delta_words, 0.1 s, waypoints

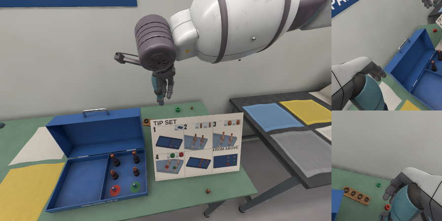R -9 298 412, 0 100 -1, 30 1 96, 30, tips 21 33 153, 30 83 155, 6 83 155. L -553 293 196, -1 100 1, -28 1 -96, 119, tips 22 14 152, 30 -130 154, 6 -130 154. Base. Head -10 42. Camera 650, 0 67 74, 100 0 0

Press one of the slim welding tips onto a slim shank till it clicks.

R right 54 up 7 away 70 cw 8 open 1t500500500i500499500 L right 0 ccw 1 B500500500 E503499
